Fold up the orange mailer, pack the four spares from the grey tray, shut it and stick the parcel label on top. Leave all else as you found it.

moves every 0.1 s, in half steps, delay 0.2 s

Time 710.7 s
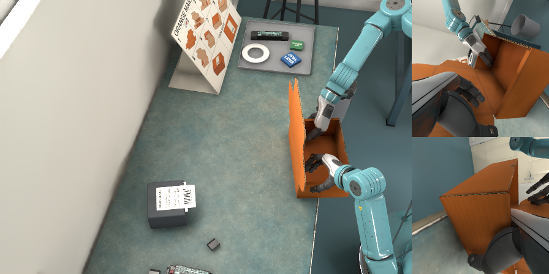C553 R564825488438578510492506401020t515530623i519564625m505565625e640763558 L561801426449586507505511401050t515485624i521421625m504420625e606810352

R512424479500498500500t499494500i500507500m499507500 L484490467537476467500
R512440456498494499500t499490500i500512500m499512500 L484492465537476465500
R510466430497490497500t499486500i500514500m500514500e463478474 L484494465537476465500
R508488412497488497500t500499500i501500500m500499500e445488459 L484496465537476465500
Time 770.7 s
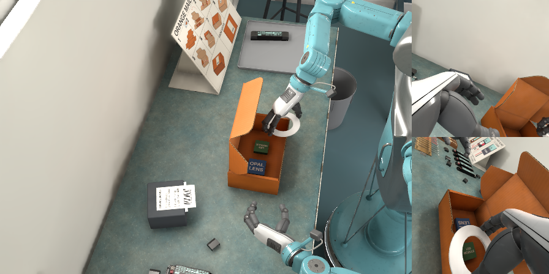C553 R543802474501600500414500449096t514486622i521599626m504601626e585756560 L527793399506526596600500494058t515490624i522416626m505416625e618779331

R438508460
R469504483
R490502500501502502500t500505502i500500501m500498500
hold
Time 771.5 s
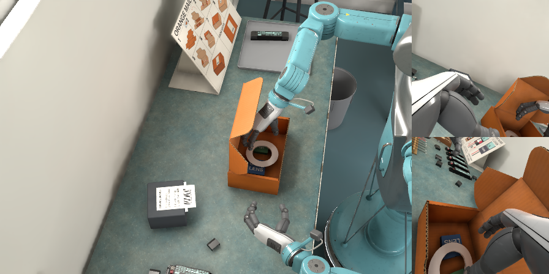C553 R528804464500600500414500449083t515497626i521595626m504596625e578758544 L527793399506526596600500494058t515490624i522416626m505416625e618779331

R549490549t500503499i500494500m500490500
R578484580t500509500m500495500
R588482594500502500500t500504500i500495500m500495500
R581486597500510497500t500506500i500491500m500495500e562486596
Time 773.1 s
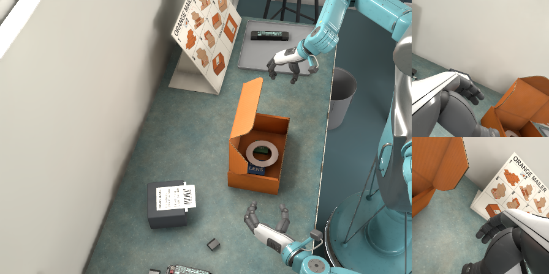C553 R549804529500600500411500545051t515514625i521579625m504580625e606757582 L527793399506526596600500494058t515490624i522416626m505416625e618779331

R495510584502558499500e513498508
R495510584501558502500e508502504
R495510584501558502500
R495508584502558499500
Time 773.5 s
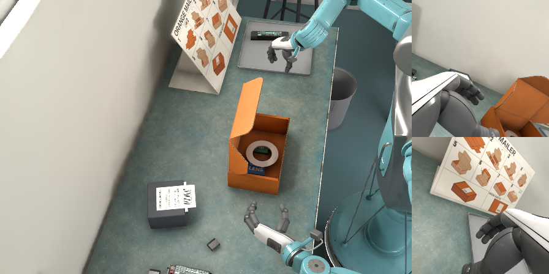C553 R548805547500600500439501579051t515514625i521579625m504579625e610758585 L527793399506526596600500494058t515490624i522416626m505416625e618778331

R495508584502558499500e503498500
R497512586500558500500e499488498
R497512593501556502500e504490502
R495516597501548502500
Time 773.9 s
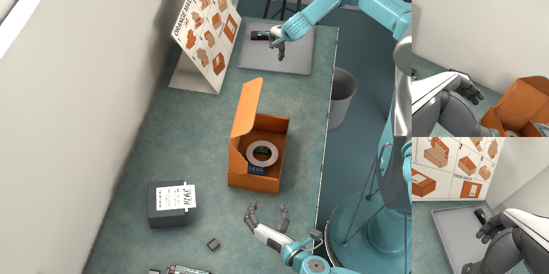C553 R547807566500600500478500597051t515514625i521580625m504579625e611759585 L527793399506526596600500494058t515490624i522416626m505416625e618779331

R496520596502530499500
R497524593502514499500
R496524591
R496526588
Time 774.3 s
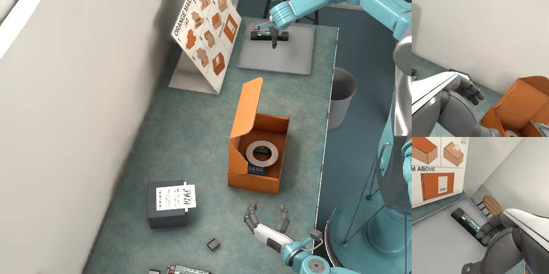C553 R547811586501600500507500600051t515514625i521580625m504579625e612759586 L527793399506526596600500494058t515490624i522416626m505416625e618778331

R496526588e515504507
R497522576501498502500e511500505
R497510541
hold
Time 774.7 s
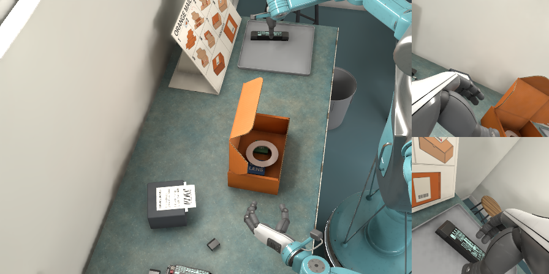C553 R546817605501600500508500600051t515514625i521580625m504579625e616760588 L527793399506526596600500494058t515490624i522416626m505416625e618778331

R499500498
hold
hold
R499526498
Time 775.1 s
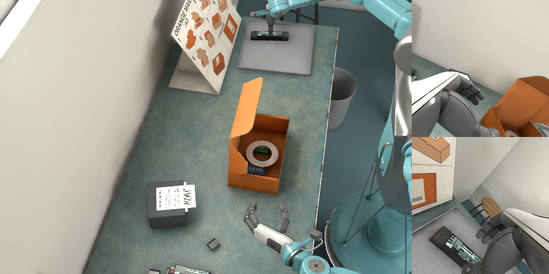C553 R546818608500600500508500600051t515514625i521580625m504579625e616760588 L527793399506526596600500494058t515490624i522416626m505416625e618778331

R499550498
R502554499
R500538500
R500520500
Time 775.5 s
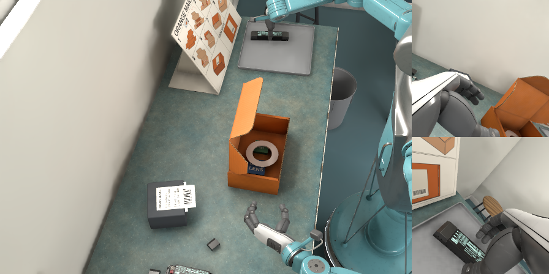C553 R546824608500600500508500600051t515514625i521580625m504579625e616763588 L527793399506526596600500494058t515490624i522416626m505416625e618778331

hold
hold
Rt500503500i500497500m500497500
Rt500508500i500492500m500491500
Rt500512500i500488500m500488500
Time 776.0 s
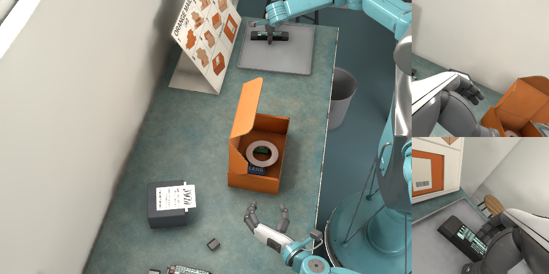C553 R546828608500600500508500600051t515514625i521580625m504579625e615765587 L527793399506526596600500494058t515490624i522416626m505416625e618778331

Rt500512500i500488500m500488500
Rt500510500i500495500m500494500
Rt500499500i500497500m500499500
Rt501511497i500493498m500496498
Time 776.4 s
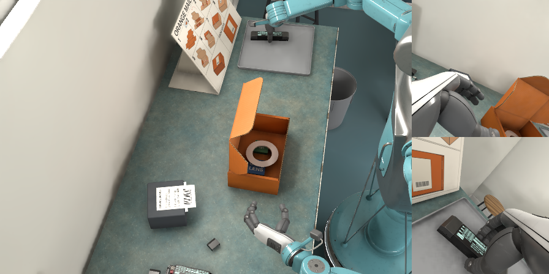C553 R546828608500600500508500600028t515525625i521568625m504568626e616765587 L527793399506526596600500494058t515490624i522416626m505416625e618778331

Rt502523492i499485495m500491496
Rt503530489i499482494m500489496
Ri499482494
Rt503531488i499479493m501488496
Rt503530489
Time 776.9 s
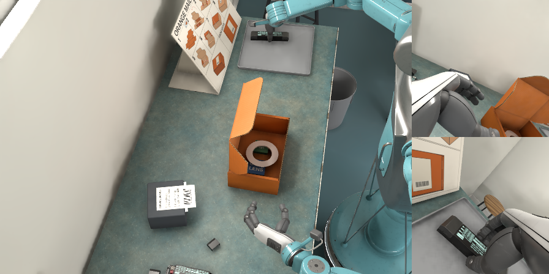C553 R546828608500600500508500600024t516527624i521566625m504566625e616765587 L527793399506526596600500494058t515490624i522416626m505416625e618778331

Rt502529489i499480493
Rt502527490i500482494m500489496
Rt502525492i500484495m500490497
Rt501523493i500485495m500491497
Rt501522493
Rt501521494i499486496m500492497
Rt501520494i499487496
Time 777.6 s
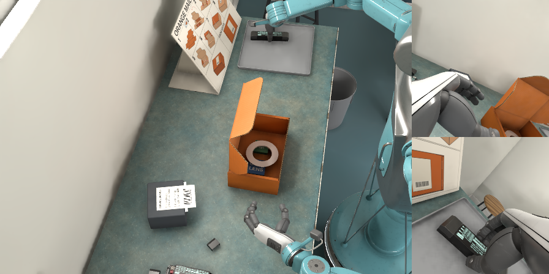C553 R546828608500600500508500600024t516527624i521566625m504566626e616765587 L527793399506526596600500494058t515490624i522416626m505416625e618778331

R500494500
R500468500
R501440494500498500500
R506436459500488500500t501521494
R508448421500476500500e517476510
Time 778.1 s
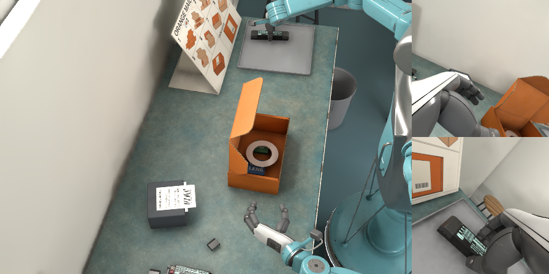C553 R546826608500600500508500600025t515526624i521566625m504566626e616764588 L527793399506526596600500494058t515490624i522416626m505416625e618778331

R511462394500468500500e516480508
R513472383499462498500e508488504
R514478378499460498500e496492498
R513478376499462498500e487492495
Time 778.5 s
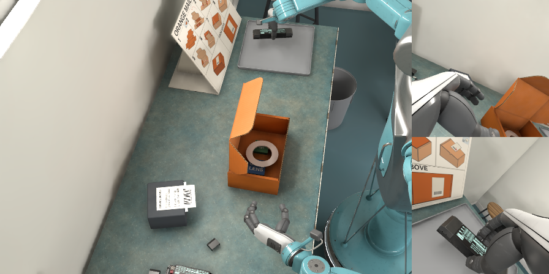C553 R547814594499600501492499600025t515526625i521566625m504566626e619759590 L527793399506526596600500494058t515490624i522416626m505416625e618779331

R515478375499462498500e479492491
R515480375499460498500e470492485
R515478375499460498500e461490479
R512478374497462500500e452488473
